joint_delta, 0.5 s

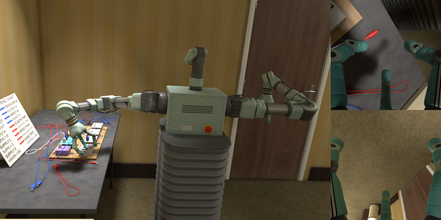R joints 97 100 -68 128 -133 149 150, 231 -474 274, 0 0 -100, 100 0 0, 142, tips 0 -82 147, 71 41 147, -71 41 147. L joints 73 37 100 105 -51 -138 -9, 88 535 105, -6 -49 -87, -6 -86 50, 70, tips 0 43 145, 37 -22 145, -37 -22 145. Torso joints 312. Base. Camera -1247 273 719, 96 -10 -27, -8 -99 7

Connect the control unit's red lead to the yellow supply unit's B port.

R500500500500500501500500 L456496563467517533482499t500500500i500500500m501500500 B500500500
